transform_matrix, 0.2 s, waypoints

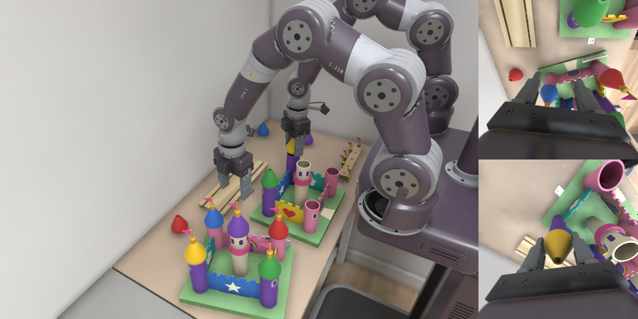R 394 -113 163, 1 0 -100, -77 63 -1, 51. L 442 180 189, -1 0 -100, -99 16 1, 65. Base. Camera 62 745 784, 44 -68 -59, -86 -52 -3
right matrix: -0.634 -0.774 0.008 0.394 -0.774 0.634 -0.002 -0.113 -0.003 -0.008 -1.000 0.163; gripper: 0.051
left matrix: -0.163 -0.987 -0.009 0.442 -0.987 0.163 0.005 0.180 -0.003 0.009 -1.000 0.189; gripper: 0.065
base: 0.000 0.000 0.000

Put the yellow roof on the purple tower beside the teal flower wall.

right matrix: -0.634 -0.774 0.009 0.395 -0.774 0.634 -0.002 -0.114 -0.004 -0.008 -1.000 0.157; gripper: 0.047
left matrix: -0.163 -0.987 -0.009 0.441 -0.987 0.163 0.006 0.180 -0.004 0.010 -1.000 0.189
